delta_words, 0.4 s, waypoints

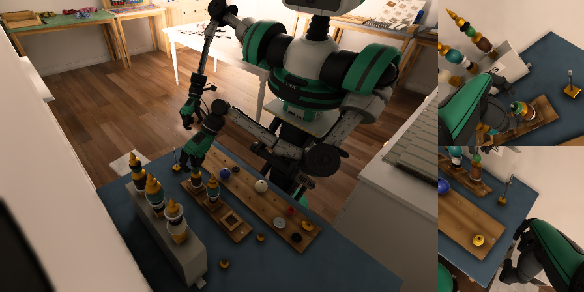R -110 626 854, 17 98 -13, -63 1 -78, 26, tips 16 18 106, 16 76 108, 7 43 74, -10 40 66, -21 39 60. L -83 560 550, -3 100 3, 74 0 68, 43, tips 15 -18 124, 24 -76 125, 6 -76 125, -10 -40 63, -21 -39 59. Base. Camera 702, 0 66 76, 100 -1 0

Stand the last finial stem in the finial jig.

R right 0t500500500i500500500m500500500r500500500l500500500 L left 84 up 19 away 93 tipaway 9 ccw 18 tipleft 11 open 1t500500500i500500500m500500500r500500503l500500500 B500500500
